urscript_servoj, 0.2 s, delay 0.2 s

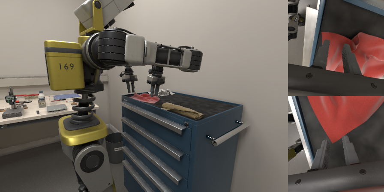R joints 84 13 -86 91 -92 83 -17, 416 47 449, -2 17 -98, 100 10 0, 26. L joints 111 71 -119 117 -82 71 -42, 381 282 442, 2 -17 -98, 99 11 0, 26. Torso joints 483. Base. Camera -117 -626 614, 55 81 -20, 83 -56 0
servoj([1.4726, 0.2183, -1.5061, 1.5920, -1.6096, 1.4482, -0.2996]) # right
rq_move(195) # right
servoj([1.9325, 1.2455, -2.0728, 2.0405, -1.4252, 1.2443, -0.7311]) # left
rq_move(195) # left
set_torso([0.483])
set_base([0.000, 0.000, 0.0000])

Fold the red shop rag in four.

servoj([1.4557, 0.2149, -1.5171, 1.5780, -1.6147, 1.4370, -0.3746]) # right
servoj([1.9208, 1.2475, -2.0798, 2.0569, -1.4472, 1.2246, -0.6799]) # left
set_base([0.000, 0.000, 0.0004])
